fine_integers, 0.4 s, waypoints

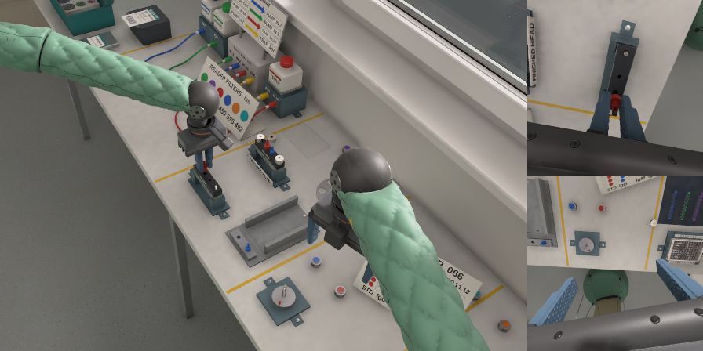R 656 -259 295, 0 0 -100, 0 -100 0, 110. L 771 209 104, 0 0 -100, -96 28 0, 14. Camera 154 -476 1072, 53 42 -74, 66 -75 4
65633,-25940,29488,31407,-6,-34,11000,77063,20863,10386,18774,-25159,19,1390

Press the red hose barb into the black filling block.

65678,-25944,29459,31419,2,-48,11000,77056,20822,10056,18791,-25176,19,0
